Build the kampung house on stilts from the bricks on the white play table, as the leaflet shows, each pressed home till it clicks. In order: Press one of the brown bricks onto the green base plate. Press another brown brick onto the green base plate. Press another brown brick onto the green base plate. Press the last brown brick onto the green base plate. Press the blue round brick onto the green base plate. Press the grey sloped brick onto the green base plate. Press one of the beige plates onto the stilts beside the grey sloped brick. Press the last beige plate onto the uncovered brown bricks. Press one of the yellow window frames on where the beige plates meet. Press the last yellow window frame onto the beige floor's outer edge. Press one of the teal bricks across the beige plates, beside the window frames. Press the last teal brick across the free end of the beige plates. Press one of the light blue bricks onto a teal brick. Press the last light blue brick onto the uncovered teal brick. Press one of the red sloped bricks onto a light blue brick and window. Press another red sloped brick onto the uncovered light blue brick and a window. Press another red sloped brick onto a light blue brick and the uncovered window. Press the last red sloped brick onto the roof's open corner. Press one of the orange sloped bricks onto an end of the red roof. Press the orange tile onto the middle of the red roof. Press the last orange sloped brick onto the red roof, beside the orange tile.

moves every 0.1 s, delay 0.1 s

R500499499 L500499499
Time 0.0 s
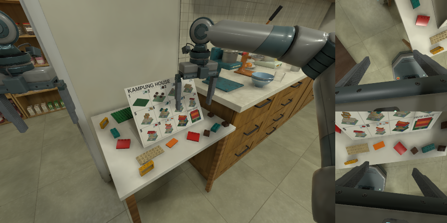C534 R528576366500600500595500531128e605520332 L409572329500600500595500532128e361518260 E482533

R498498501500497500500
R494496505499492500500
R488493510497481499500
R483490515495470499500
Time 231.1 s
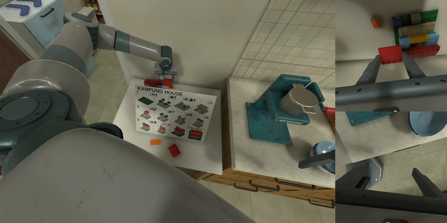C559 R630625256500600500583500444128e657526182 L495668407503596529400501508062e420564364 E534558

L458506499500499500500
L475513499e488501495
L487514499
L496509499
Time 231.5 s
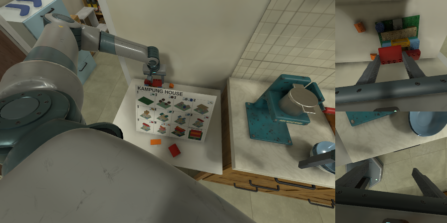C559 R630625257500600500583500444128e658526182 L484671407503596529400501508062e412564361 E534558

hold
hold
hold
hold
hold
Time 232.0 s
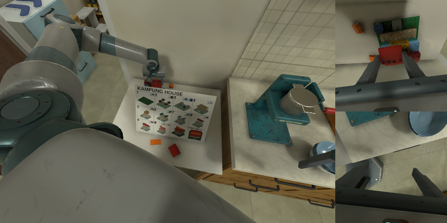C559 R630625257500600500583500444128e657526182 L483672407503596529400501507062e412564361 E534558

L501499500
hold
hold
hold
L499508499
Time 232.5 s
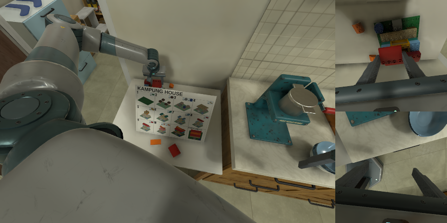C559 R630625257500600500583500444128e657526182 L483672407503596529400501507062e413564361 E534558

L499515499500499500500
L499517500
L499512501
L500507501
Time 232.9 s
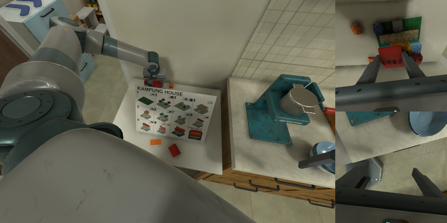C559 R630625257500600500583500444128e657526182 L483677407502596529400501507062e415567361 E534558

L499504500
L498502500
hold
hold
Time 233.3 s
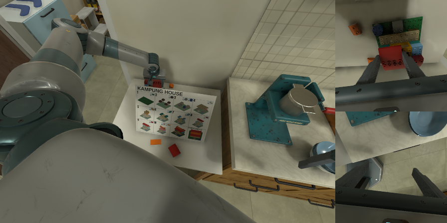C559 R630625257500600500583500444128e657526182 L483679408503596529400501507062e415568361 E534558

L500499500
L502499500
L502500499
L501502498
L499505498
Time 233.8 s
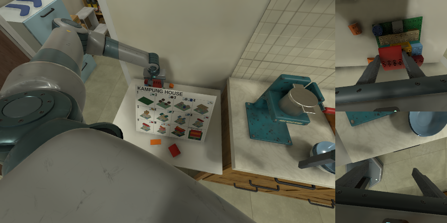C559 R630625257500600500583500444128e657526182 L483679408502596529400500506062e415568361 E534558

L499508498
L499510498
L499510498
L499508498
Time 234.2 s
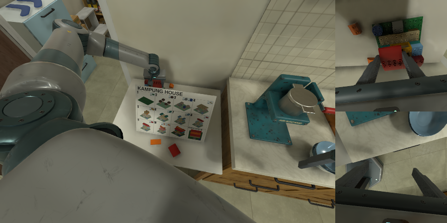C559 R630625257500600500583500444128e657526183 L483680409503595530400501506063e416569362 E534558

L499503498
L499500498
L499499498
hold
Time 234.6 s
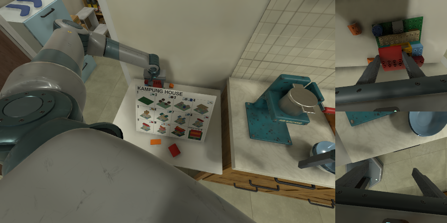C559 R630625257500600500583500444128e657526182 L483680408502596530400501506062e415568361 E534558

hold
hold
hold
hold
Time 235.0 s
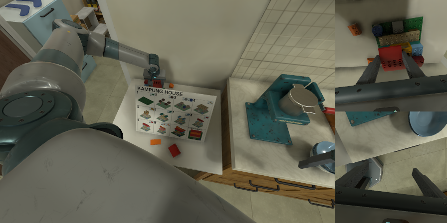C559 R630625257500600500583500444128e657526182 L483680408503596529400501507062e415568361 E534558

L499503499
L499507499
L499509499
L499511499
L499512499
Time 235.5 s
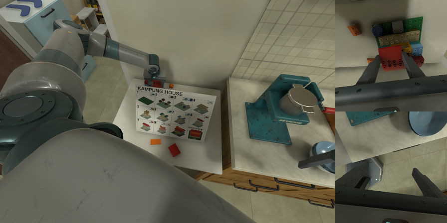C558 R630625257500600500583500444128e657526183 L483680409502595530400500507062e416569362 E534558

L499511499
L499506499
L499501499
L499500499
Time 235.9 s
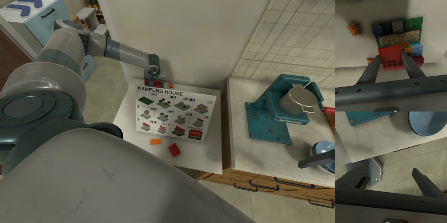C559 R630625257500600500583500444128e657526183 L483680408502596530400500507062e416569362 E534558

hold
hold
hold
hold
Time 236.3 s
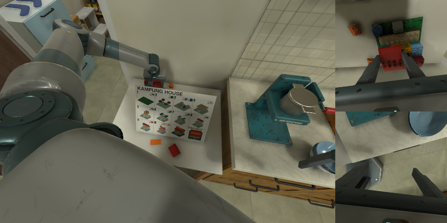C559 R630625257500600500583500444128e657526182 L483680408502596529400500507062e415569361 E534558

L499500499500500500510
L499500499500500500508
L500498499
L500491500
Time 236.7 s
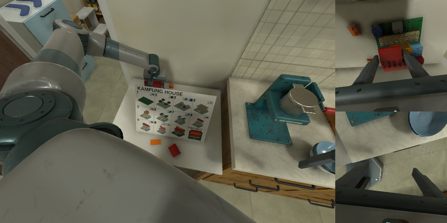C559 R630625257500600500583500444128e657526182 L483680408502596529400500507070e415569361 E534558

L501480498
L502463493500499500500
L505449484499498500500e490476500
L510440473498496500500
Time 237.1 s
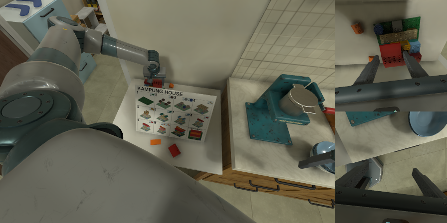C559 R630625256500600500583500444128e657526182 L484672406502596529400500506070e413566361 E534558

L513439463497495500489
L516441456496494500500
L517443453496493500482
L517444452496493501500
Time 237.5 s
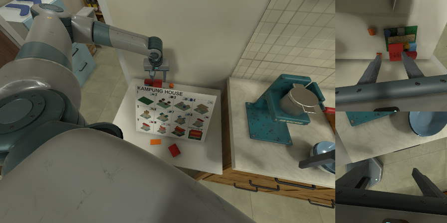C559 R630625257500600500583500444128e657526182 L489649392501597526400501499048e409555361 E534558

Re500500503 L518444450495492501489e511478506
L518447448495492500500e515479507
Re500499503 L518452443495491500488e518479508
L517464437495491500500
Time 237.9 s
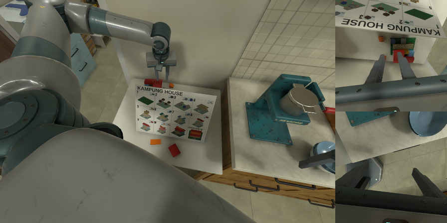C559 R630625257500600500583500444128e657526182 L495630375499598521401501489025e413548362 E534558

L516477432494491500500
L515499430494491500500
L515518432494491499500
L514537437495491499500
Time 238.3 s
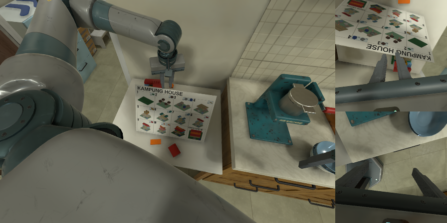C559 R630625257500600500583500444128e657526182 L501626354497599516402501480025e420546365 E534558

L512547442495491499500
L512554447495492499500e538539506
L512556450495492498500e536543502
L512557451495492498500
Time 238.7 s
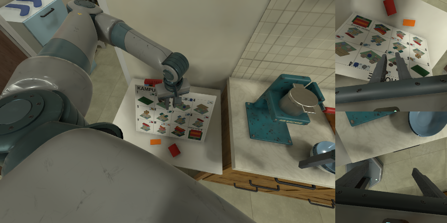C559 R630625257500600500583500444128e657526182 L506645333497599510405500468025e436561368 E534558

L511558451495492498500
L511557452496492498500
L511558452496493498500
L511558454497494498500
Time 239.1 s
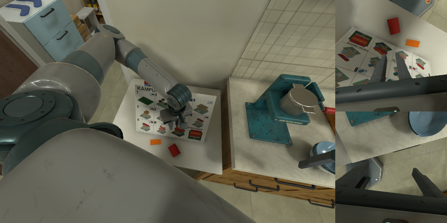C559 R630625257500600500583500444128e657526182 L510663318498600505408500460025e445575367 E534558

L510558457497494498500
L508554465497495498500
L506547475498496498500
L503535486
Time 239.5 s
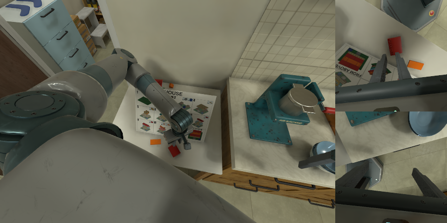C559 R630625257500600500583500444128e657526182 L513685303499600501411500454025e454598359 E534558

L500524493e503513493
L499512498
hold
hold
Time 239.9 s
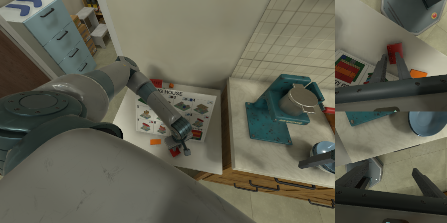C559 R630625257500600500583500444128e657526182 L514691301500600501412500453025e455601357 E534558

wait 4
L498500500
hold
hold
hold
L499502500
L500504500
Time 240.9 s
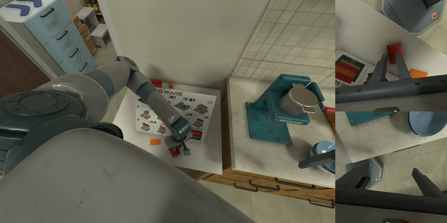C559 R630625257500600500583500444128e657526182 L514691302500600500412500453025e454601357 E534558

L500506500
L499505500
L499504500
L499503500
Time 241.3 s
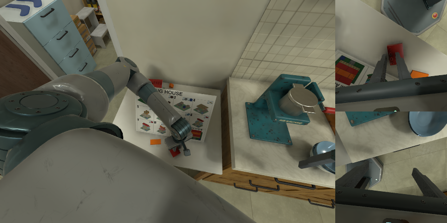C559 R630625257500600500583500444128e657526182 L514693302500600500412500453025e454602356 E534558

hold
hold
hold
L499499499500500500475
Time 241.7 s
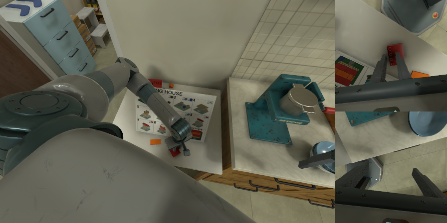C559 R630625257500600500583500444128e657526182 L514694302500600500412500453025e454602356 E534558

hold
hold
L499500500
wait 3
L499491500
L498481502500499500500
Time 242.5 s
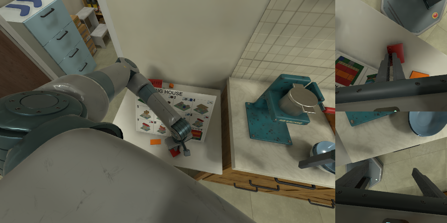C559 R630625257500600500583500444128e657526182 L514694302500600500412500453009e454602356 E534558

L496463508500497500500
L492449515500494500500
L488439523500492500500
L485436529500491500500
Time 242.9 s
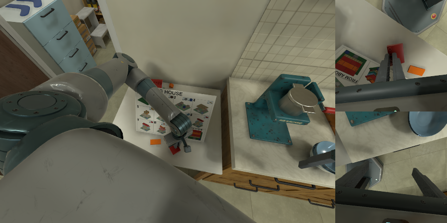C559 R630625257500600500583500444128e657526182 L513681305500600501414500449009e450593361 E534558

L483435533500490500500e468448518
L483435535499489500500
L483435535500488501500
L483436535500488501500
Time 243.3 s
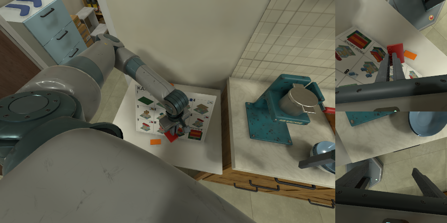C559 R630625257500600500583500444128e657526182 L508661315501600500420501440009e441580365 E534558

L482438536500487501500
L482440540500487500500
L480446546500486500500
L479453553500486500500
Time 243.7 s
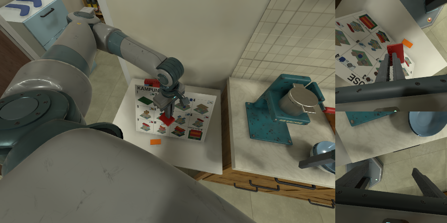C559 R630625257500600500583500444128e657526182 L502639328500600500430500429009e427563366 E534558

L478464559500485501500
L478473564500485501500e463479487
L478480568501485500500
L477484569501486500500
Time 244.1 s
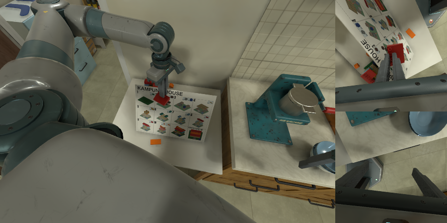C559 R630625257500600500583500444128e657526182 L495625348500600499444499417009e412553362 E534558

L476490569501486500500
L475497569501486501500
L474511566501486501500
L474525561501486500500
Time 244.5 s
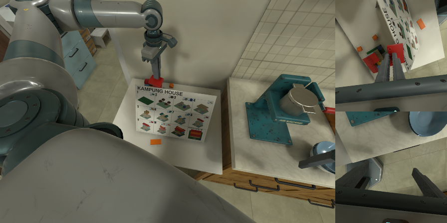C559 R630625257500600500583500444128e657526182 L487621372500600499459499409009e404550358 E534558

L474540553502487500500e497511498
L474550545502487500500e500515499
L474557540502488501500e504517501
L475560538501489500500e507520502
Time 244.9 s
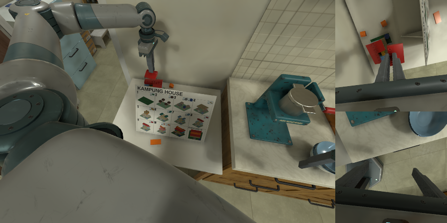C559 R630625257500600500583500444128e657526182 L478633392500600499474499403009e402554357 E534558

L477561537501490500500e511520504
L479560533501491500500
L483556526502492501500
L487550518502494501500
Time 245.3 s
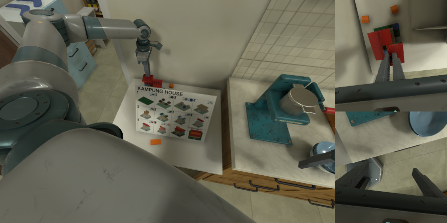C559 R630625257500600500583500444128e657526182 L469656407500600499488499401009e406562358 E534558

L493538510
L497526503501498500500
L500513500
hold
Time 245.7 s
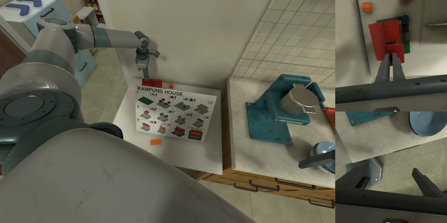C559 R630625256500600500583500444128e657526182 L466669411499600500493500400009e409567358 E534558

hold
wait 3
L501498499
L501498498
hold
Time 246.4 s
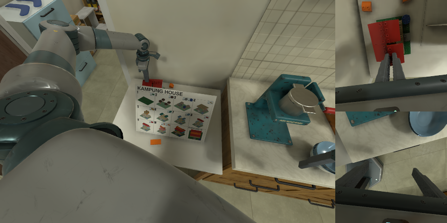C559 R630625257500600500583500444128e657526182 L467670411499600500493500400009e409567359 E534558

hold
hold
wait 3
L500507500
L501515500
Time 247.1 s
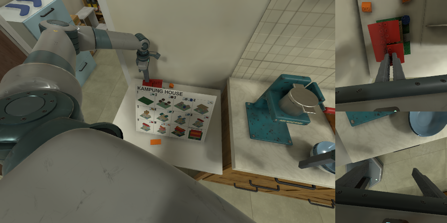C559 R630625257500600500583500444128e657526182 L467670410499600500493500400009e409567359 E534558

L502517501
L502512501
L502507501
L501504500
